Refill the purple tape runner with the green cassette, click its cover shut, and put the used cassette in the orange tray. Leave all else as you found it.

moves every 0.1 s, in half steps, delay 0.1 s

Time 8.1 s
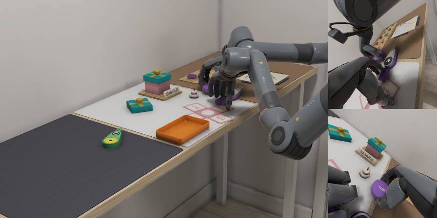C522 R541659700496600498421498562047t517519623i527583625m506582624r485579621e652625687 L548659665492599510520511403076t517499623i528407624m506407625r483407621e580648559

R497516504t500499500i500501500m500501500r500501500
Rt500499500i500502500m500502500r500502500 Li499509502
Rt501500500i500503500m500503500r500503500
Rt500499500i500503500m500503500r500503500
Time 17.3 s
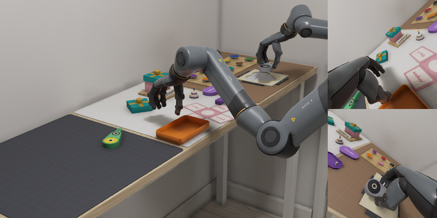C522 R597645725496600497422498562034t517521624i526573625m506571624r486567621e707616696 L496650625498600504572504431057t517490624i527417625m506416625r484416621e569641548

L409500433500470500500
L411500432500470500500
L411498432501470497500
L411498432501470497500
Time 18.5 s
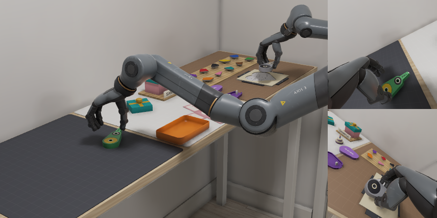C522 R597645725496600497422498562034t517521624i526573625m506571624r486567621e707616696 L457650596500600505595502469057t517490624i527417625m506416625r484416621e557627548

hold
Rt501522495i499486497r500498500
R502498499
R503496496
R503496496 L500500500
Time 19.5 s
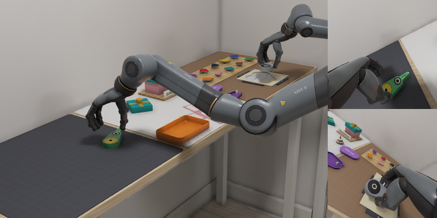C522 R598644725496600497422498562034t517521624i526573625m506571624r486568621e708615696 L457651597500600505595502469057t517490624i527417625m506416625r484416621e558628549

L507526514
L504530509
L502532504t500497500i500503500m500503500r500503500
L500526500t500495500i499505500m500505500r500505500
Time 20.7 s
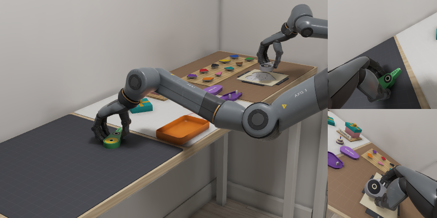C522 R598644725496600497422498562034t517521624i526573625m506571624r486568621e708615696 L459661600500600505595502469036t517481624i526428625m506428625r485427621e560630550

Lt500499500i500501500m500501500r500501500
Lt500487498i500506499m500503499r500502499
Lt502473493i499511497m500505498r500503499
Lt503465489i499516495m500509496r500504499
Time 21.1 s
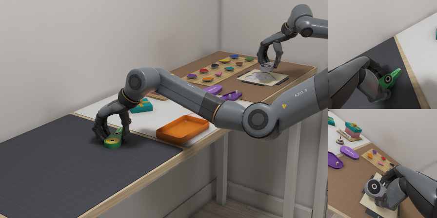C522 R598644725496600497422498562034t517521624i526573625m506571624r486568621e708615696 L459661600500600505595502469034t517481624i526430625m506430625r485429621e560630550

Lt503468490
Lt502468490i499518495m500511497r500505499
Rt503522494i499487497r500497499 L500492500m500511497
L500482500
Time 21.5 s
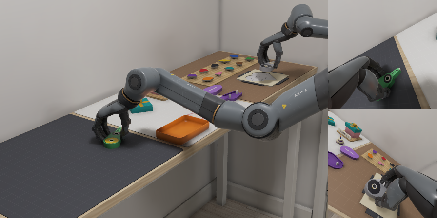C522 R598644725496600497422498562034t517521624i526573625m506571624r486568621e708615696 L459661600500600505595502469032t517479623i526431624m506430625r485429621e560630550

L500472500t503467489
L505468502
L527468523500502500500
L549472545500506500500
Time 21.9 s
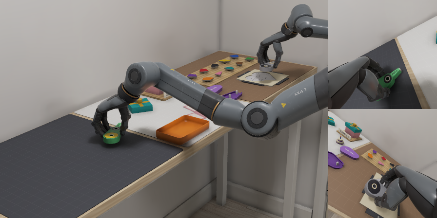C522 R598644725496600497422498562034t517521623i526573625m506571624r486567621e708615696 L459655600500600505595502469032t517479623i526431625m506430625r485429621e560630550

L567482563500510500500
L575492570500510500500
L577496571500510500500
L578496573501510497500
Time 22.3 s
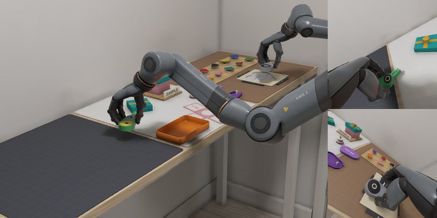C522 R598644725496600497422498562034t517521623i526573625m506571624r486567621e708615696 L474652614499600505593502463032t517479623i526431625m506430625r485429621e565636552

L577496571501510497500
L577498571500510500500
L578496573500510500500
L578494573500512500500
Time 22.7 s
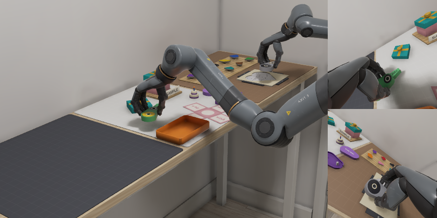C522 R598644725496600497422498562034t517521623i526573625m506571624r486567621e708615696 L491651630500600506590502456032t517479623i526431625m506430625r485429621e570640558

L577494571500512500500
L578496573500510500500e516504528
L578496573499510498500
L577494571499512498500e505496524
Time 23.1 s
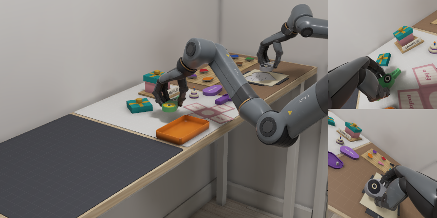C522 R598644725496600497422498562034t517521623i526573625m506571624r486567621e708615696 L507650646500600505586502449032t517479623i526431625m506430625r485429621e574641564

L577496571502510499500e501492520
L577496571502510499500e495486518
L577496571500512500500e494482525
L577496571500510500500e492478529
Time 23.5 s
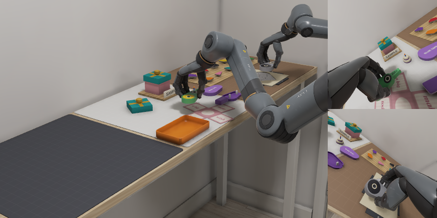C522 R598644725496600497422498562034t517521623i526573625m506571624r486567621e708615696 L524649662501600505582502443032t517479623i526431625m506430625r485429621e573638569

L580496572501510497500e491474531
L579496570502510499500e485466529
L576496570500510500500e482458531
L570496566500510500500e486456536
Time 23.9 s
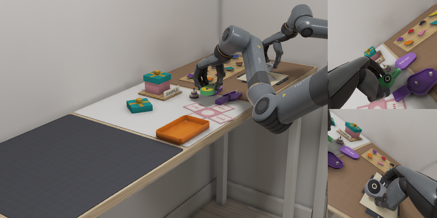C522 R598644725496600497422498562034t517521623i526573625m506571624r486567621e708615696 L541648677501600505577502437032t517479623i526431625m506430625r485429621e570631576

L560496555502510499500e486458531
L547498542502508499500e486462522
L525498523e491474513
L508498507
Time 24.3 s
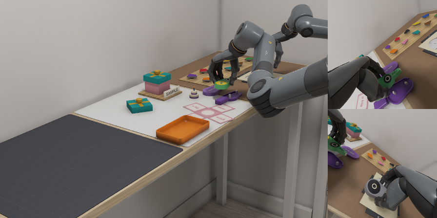C522 R598644725496600497422498562034t517521623i526573625m506571624r486567621e708615696 L553648688502600505573502432032t517479623i526431625m506430625r485429621e568623581

hold
hold
hold
hold
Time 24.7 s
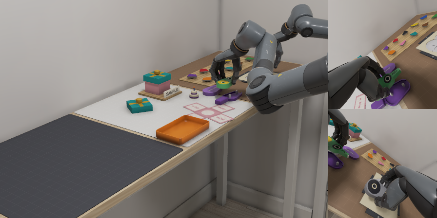C522 R598644725496600497422498562034t517521623i526573625m506571624r486567621e708615696 L553648689502600506573502432032t517479623i526431625m506430625r485429621e568623581

hold
L515508504499500498500
Rt502522495i500487497r499498500 L529516508499502498500e502496508
L532524511497502499500e496488506
L525526510497502499500e500494504
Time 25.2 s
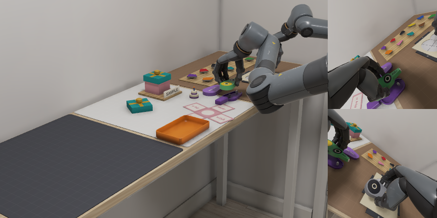C522 R598644725496600497422498562034t517521624i526573625m506571624r486568621e708615696 L558651690503600505573501431032t517479623i526431625m506430625r485429621e568622582

L516528506e505504502
L507524501
L499520498
L499520498
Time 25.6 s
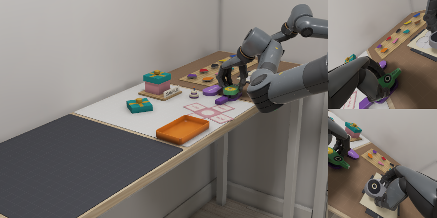C522 R598644725496600497422498562034t517521624i526573625m506571624r486567621e708615696 L560656691503600504572500431032t517479623i526431625m506430625r485429621e569623582

L500518500
L500518500
L500524500
L500530500
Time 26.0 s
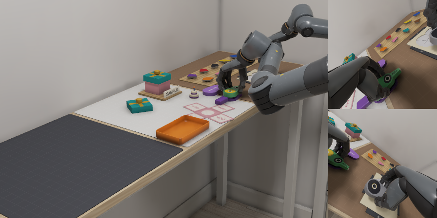C522 R598644724495600498422498562034t517521624i526573625m506571624r486567621e708615696 L560658691503600505572501431032t517479623i526431625m506430625r485429621e569624582

L500528500499500498500
hold
L499524498
hold
L499522498t502475493i499513496m500508497r500503499
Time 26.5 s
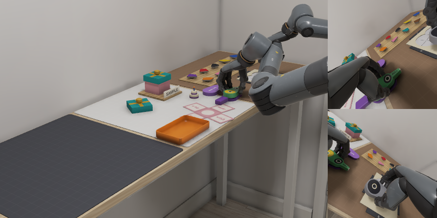C522 R598644724495600498422498562034t517521624i526573625m506571624r486567621e708615696 L560658691503600505572502431032t517479623i526431625m506430625r485429621e569624582

L499512498t501491498i500505499m500503499r500501500
L499502498t500501500i500499500m500499500r500499500
L499500498t500501500i500499500r500499500
Lt500501500i500498500m500498500r500498500
Lt500501500i500498500m500498500r500497500
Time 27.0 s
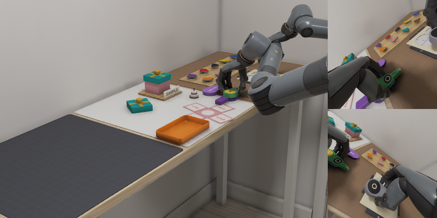C522 R598644725496600497422498562034t517521624i526573625m506571624r486567621e708615696 L560658691504600504572500431036t517481623i526429625m506428625r485428621e569624582

L500498500t500505500i501494500m500494500r500495500
L500484500t500508500i501491500m500492500r499492500
L502472499t500505500i501493500r500495500
L515476486501494502500m500497500
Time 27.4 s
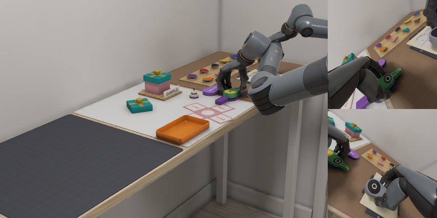C522 R598644725496600497422498562034t517521624i526573625m506571624r486567621e708615696 L560656691504600504572500431048t517486623i526422625m506422625r485421621e569624582

L528488475501488502500
L532498473501484502500
L525506479501486502500t500499500e503512492
L514516488500492500500
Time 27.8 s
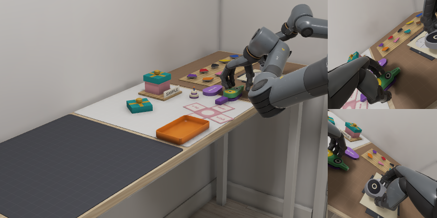C522 R598644725496600497422498562034t517521624i526573625m506571624r486567621e708615696 L565654686502600506578502437051t517487623i527420625m506420625r484420621e570627580

L505526496
L499536498
L499544498
L502542499
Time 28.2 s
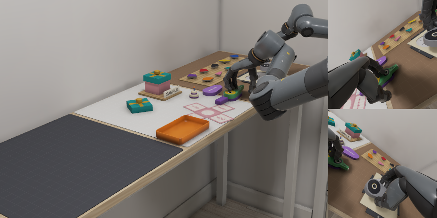C522 R598644724495600498422498562034t517521624i526573625m506571624r486567621e708615696 L566656686500600507579505439051t517486623i527419625m506419623r484420621e570628579

Lm500500502
Rt501522494i500487497m500495498r499497499 Lm500500503
hold
L499526498
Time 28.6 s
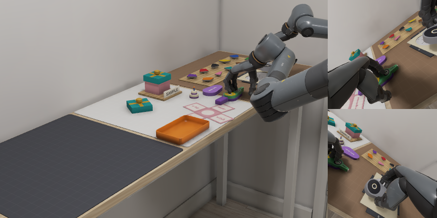C522 R598644724495600498422498562034t517521624i526573625m506571624r486567621e708615696 L566657686499600508579506439050t517486623i527420624m506420623r484420621e570628579

L499510498m500500503
Rt502522495i500487497m500495499r499498499 L499494498495500494500m500500504
L500484500
L495474503t500503500i500497500m500497502r500497500
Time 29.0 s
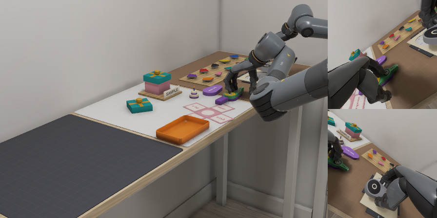C522 R598644725496600497422498562034t517521623i526573625m506571624r486568621e708615696 L567656685500600506579503439050t517486623i527420625m506420626r484420621e570628580

Ri500487498r499498500 L477470511t500507500i501493500m500493499r499493500
Ri500487497r499498500 L454474525499502498500m500494498
L436484538500504500500e491462522
L425492543500506500500i500499500
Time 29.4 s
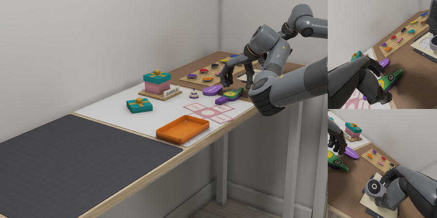C522 R598644725495600497422498562034t516521624i526573625m506571625r486568621e708615696 L560651689502600505579502438062t517492623i527414625m506414625r484414621e569622584

L423496542
L430496539502504499500
Ri500487497m500494498r499497499 L442496531503504501500
Ri500487497r499497499 L456498524
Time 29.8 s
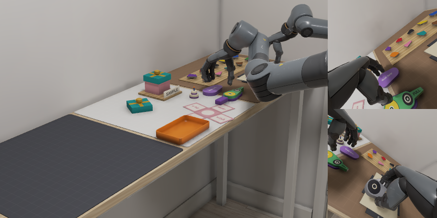C522 R598644725496600497422498562034t516521624i526573625m506571625r486568621e708615696 L544650698503600505577501436064t517493623i527413625m506413625r484413621e570614590

Ri500487497r499497499 L476498514
Ri500487497r499498500 L492498506
Rt503522495i500487498r499498500 L498500501
Ri500487498r499498500
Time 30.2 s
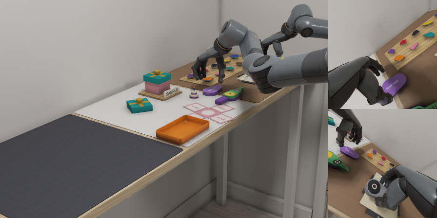C522 R598644725496600497422498562034t516521624i526573625m506571624r486568621e708615696 L540650701502600505576502435064t517493623i527413625m506413625r484413621e571612592

Ri500487497r499497499
Ri500486497r499497499
Ri500486497r499498499
Ri500487497r499498500
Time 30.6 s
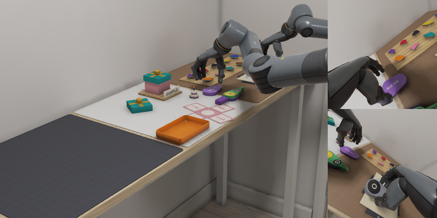C522 R598644725496600497422498562034t517521624i526573625m506571624r486568621e708615696 L539650700502600505576502435064t517493623i527413625m506413625r484413621e571612592

Ri500487497r499499500 L503502501
Ri500487497r499499500 L505510506
Ri500487497r499498500 L511520513
Ri500487497r499498500 L512526516
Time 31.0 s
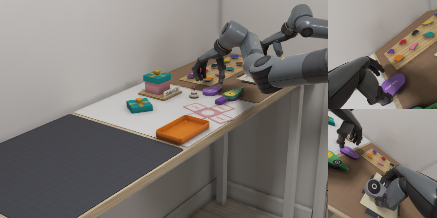C522 R598644725496600497422498562034t517521624i526573625m506571624r486568621e708615696 L540652702502600505576502435064t517493623i527413625m506413625r484413621e572613594

Ri500487497r499498499 L512528516500498500500
Ri500487497r499497499 L507530510
Ri500487497r499498499 L504532503t500496500i500503500m500503500r500503500
Ri500487497r499499500 L499526498t500494500i500505500m500505500r500505500
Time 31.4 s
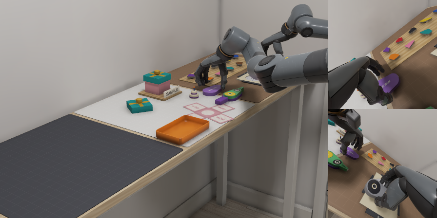C522 R598644725496600497422498562034t517521624i526573625m506571624r486568621e708615696 L542659704502600505577502436063t517493623i527414625m506414625r484413621e576614596

Ri500487497r499499500 L500516500t500494500m500505500
Ri500487497r499499500 L500510500t500495500i500505500m500505500r500505500
Ri500487497r499498500 Lt500496500i500505500m500505500r500505500
Ri500487497r499498500 Lt500496500i500505500m500506500r500505500
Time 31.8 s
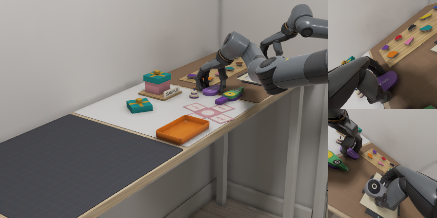C522 R598644725496600497422498562034t517521624i526573625m506571624r486568621e708615696 L542661704502600505577502436050t517486623i527420625m506420625r484420621e576615596

Ri500487497r499498500 Lt500496500i500505500m500506499r500505500
Ri500487497r499498499 Lt500501500i500505500m500501499r500505500
Ri500487497r499497499 Li500505500r500499500
Ri500487497r499498499 Li500505500m500499500r500499500
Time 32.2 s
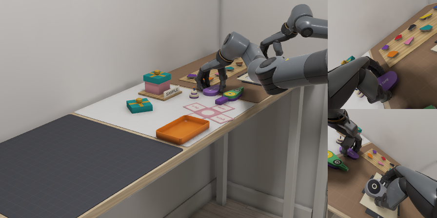C522 R598644725496600497422498562034t517521624i526573625m506571624r486568621e708615696 L542661704502600505577502436047t517488624i526425625m506423624r485424621e576615596

Ri500487497r499498500 Lt500493500i500502500m500501500r500501500
Ri500487497r499499500 Lt501480497i499508498m500505499
Ri500487497r499499500 Lt502468493i499514496m500509498r500504499
Ri500487497r499498500 Lt503467492i499517496m500510498r500505499
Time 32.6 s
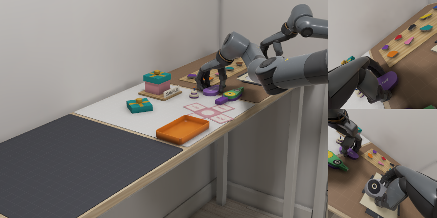C522 R598644725496600497422498562034t517521624i526573625m506571624r486568621e708615696 L542661704502600505577502436043t517484623i526426624m506423624r485423621e576615596

Ri500487497r499498500 Lt503467491i498519495m500511497
Ri500487498r499498499
Ri500487498r499497499 L502492499
Ri500487497r499498499 L502482499m500511498
Ri500486497r499499500 L500472500
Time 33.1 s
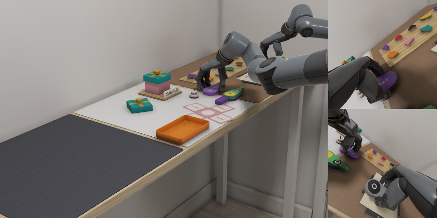C522 R598644725496600497422498562034t517521624i526573625m506571624r486568621e708615696 L542659704502600505577502436042t517484623i526426624m506424624r485423621e576614596

Ri500486497r499499500 L503466496501500502500t502474495i499515497m500509499r500504499
Ri500487497r499499500 L515464477504500507500t502477495i499514497m500508498e468510467
Ri500487497r499498500 L531464454509498513500e457532439
R499498498i500487497r499498500 L543472434512496516500t502475495r500504500e460548422
